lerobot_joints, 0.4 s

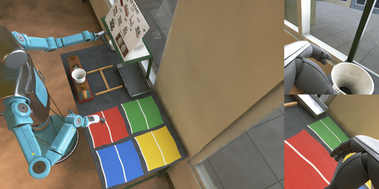R joints 46 78 -54 135 47 -63 52, 404 -287 173, 0 0 -100, 98 18 0, 87, tips 15 -4 124, 21 97 126, 4 97 125. L joints 36 29 -7 58 10 -32 84, 672 470 79, 70 -32 -64, -41 -91 0, 96, tips 15 13 123, 21 -105 124, 4 -106 125. Torso joints 358. Base. Camera 405 -844 1500, 23 45 -86, 95 -29 10
{"right_j1.pos": 46.2, "right_j2.pos": 78.1, "right_j3.pos": -53.7, "right_j4.pos": 135.4, "right_j5.pos": 47.3, "right_j6.pos": -62.8, "right_j7.pos": 51.6, "right_grip.pos": 90, "right_thumb_x.pos": 15.3, "right_thumb_y.pos": -4.4, "right_thumb_z.pos": 124.4, "right_index_x.pos": 21.3, "right_index_y.pos": 97.4, "right_index_z.pos": 125.8, "right_middle_x.pos": 4.1, "right_middle_y.pos": 97.3, "right_middle_z.pos": 125.5, "left_j1.pos": 35.8, "left_j2.pos": 28.6, "left_j3.pos": -7.2, "left_j4.pos": 57.8, "left_j5.pos": 10.4, "left_j6.pos": -31.7, "left_j7.pos": 84.4, "left_grip.pos": 100, "left_thumb_x.pos": 15.2, "left_thumb_y.pos": 12.7, "left_thumb_z.pos": 122.9, "left_index_x.pos": 21.3, "left_index_y.pos": -105.3, "left_index_z.pos": 124.0, "left_middle_x.pos": 3.6, "left_middle_y.pos": -106.4, "left_middle_z.pos": 125.0, "t1.pos": 358.3, "forward.pos": 0.0, "left.pos": 0.0, "turn_left.pos": 0.0}

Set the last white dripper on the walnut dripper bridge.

{"right_j1.pos": 46.2, "right_j2.pos": 78.1, "right_j3.pos": -53.7, "right_j4.pos": 135.4, "right_j5.pos": 47.3, "right_j6.pos": -62.8, "right_j7.pos": 51.6, "right_grip.pos": 91, "right_thumb_x.pos": 15.4, "right_thumb_y.pos": -4.3, "right_thumb_z.pos": 124.4, "right_index_x.pos": 21.2, "right_index_y.pos": 98.1, "right_index_z.pos": 125.8, "right_middle_x.pos": 4.1, "right_middle_y.pos": 97.5, "right_middle_z.pos": 125.5, "left_j1.pos": 37.2, "left_j2.pos": 27.7, "left_j3.pos": -7.5, "left_j4.pos": 54.9, "left_j5.pos": 9.8, "left_j6.pos": -30.1, "left_j7.pos": 84.1, "left_grip.pos": 100, "left_thumb_x.pos": 15.2, "left_thumb_y.pos": 12.6, "left_thumb_z.pos": 123.0, "left_index_x.pos": 21.4, "left_index_y.pos": -106.0, "left_index_z.pos": 124.1, "left_middle_x.pos": 3.6, "left_middle_y.pos": -106.6, "left_middle_z.pos": 125.0, "t1.pos": 358.3, "forward.pos": 0.0, "left.pos": 0.1, "turn_left.pos": 0.0}
